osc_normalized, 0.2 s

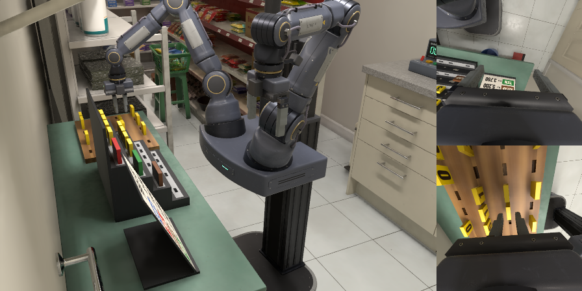R 380 -444 115, 0 1 -100, -99 11 0, 26. L 240 360 331, 0 0 -100, 0 100 0, 110. Base. Camera 788 1098 724, -44 -78 -45, -87 49 0

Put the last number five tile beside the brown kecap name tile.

[-0.008, -0.200, -0.058, 0.000, 0.000, 0.000, 0.53, 0.001, -0.002, 0.001, 0.000, 0.000, 0.000, -1.00, 0.000, 0.000, 0.000]
